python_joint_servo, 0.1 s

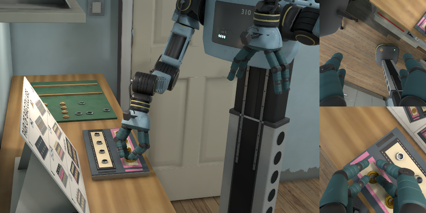R joints 20 5 -31 91 10 -81 101, 528 -55 910, 40 15 -90, 37 -93 1, 12, tips 19 -14 131, 19 14 131, -19 15 131, -19 -14 131. L joints 126 64 -110 108 108 -98 132, 428 290 1210, 0 0 -100, 0 -100 0, 112, tips 19 66 131, 19 -66 131, -19 -66 131, -19 66 131. Torso joints 816. Base. Camera 1326 814 1494, -68 -65 -34, -70 71 5
right.servo_j([0.342, 0.088, -0.547, 1.597, 0.169, -1.412, 1.759])
right.gripper.move(0.012)
right.move_thumb(0.019, -0.014, 0.131)
right.move_index(0.019, 0.014, 0.131)
right.move_middle(-0.019, 0.015, 0.131)
right.move_ring(-0.019, -0.014, 0.131)
left.servo_j([2.202, 1.126, -1.919, 1.891, 1.893, -1.705, 2.312])
left.gripper.move(0.112)
left.move_thumb(0.019, 0.066, 0.131)
left.move_index(0.019, -0.066, 0.131)
left.move_middle(-0.019, -0.066, 0.131)
left.move_ring(-0.019, 0.066, 0.131)
torso.move(0.816)
base.move(0.000, 0.000, 0.000)

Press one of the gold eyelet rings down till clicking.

right.servo_j([0.337, 0.088, -0.544, 1.608, 0.172, -1.418, 1.760])
right.gripper.move(0.013)
right.move_middle(-0.019, 0.013, 0.132)
right.move_ring(-0.019, -0.015, 0.132)
left.servo_j([2.203, 1.122, -1.918, 1.886, 1.895, -1.707, 2.310])
torso.move(0.815)
